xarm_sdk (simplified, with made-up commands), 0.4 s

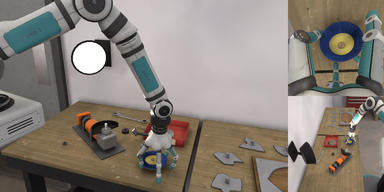R 469 -336 890, 2 5 -100, 74 -67 -1, 109, tips 0 -66 146, 102 -33 138, 38 53 147, -33 45 147, -101 -33 139. Base. Camera -221 -683 1480, 80 47 -37, 51 -86 0
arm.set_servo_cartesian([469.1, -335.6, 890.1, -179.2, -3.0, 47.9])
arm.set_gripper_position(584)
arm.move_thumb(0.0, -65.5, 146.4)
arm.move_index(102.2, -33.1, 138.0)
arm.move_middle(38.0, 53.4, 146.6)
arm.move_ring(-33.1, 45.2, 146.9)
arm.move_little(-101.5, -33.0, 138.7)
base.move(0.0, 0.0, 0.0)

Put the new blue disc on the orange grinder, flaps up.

arm.set_servo_cartesian([469.0, -336.0, 921.9, -178.8, -2.6, 48.3])
arm.set_gripper_position(505)
arm.move_thumb(0.0, -59.7, 146.5)
arm.move_index(100.2, -33.3, 139.7)
arm.move_middle(34.9, 45.5, 146.6)
arm.move_ring(-33.4, 45.6, 146.8)
arm.move_little(-99.5, -31.9, 139.7)
